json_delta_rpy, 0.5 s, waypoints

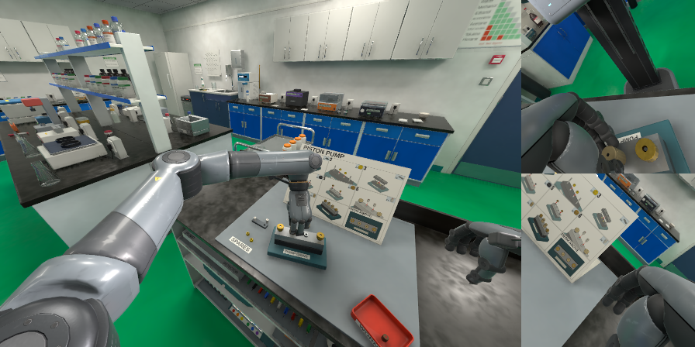R 515 -281 225, 0 0 -100, 100 0 0, 57, tips 17 10 124, 27 83 125, 6 84 125, -16 84 121. L 554 99 116, 8 4 -100, 88 47 9, 13, tips 17 -29 123, 25 -58 124, 6 -59 125, -13 -41 62. Base. Camera 133 36 584, 78 34 -52, 40 -92 0

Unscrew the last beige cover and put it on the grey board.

{"right": {"position": {"x": -0.1, "y": -0.5, "z": -0.4}, "thumb": {"thumb_x": 0.1, "thumb_y": -0.3, "thumb_z": 0.0}, "index": {"index_x": 0.1, "index_y": 0.2, "index_z": 0.0}, "middle": {"middle_x": 0.0, "middle_y": -0.4, "middle_z": 0.1}, "ring": {"ring_x": -0.1, "ring_y": -0.4, "ring_z": 0.0}}, "left": {"position": {"x": 0.9, "y": -2.6, "z": 3.0}, "rotation": {"roll": -0.4, "pitch": 0.1, "yaw": 63.7}, "grip": 0.00, "thumb": {"thumb_x": 1.7, "thumb_y": -18.2, "thumb_z": -5.9}, "index": {"index_x": -1.0, "index_y": 9.9, "index_z": -3.9}, "middle": {"middle_x": 0.0, "middle_y": 11.8, "middle_z": -5.6}, "ring": {"ring_x": 0.0, "ring_y": -1.0, "ring_z": -4.4}}}
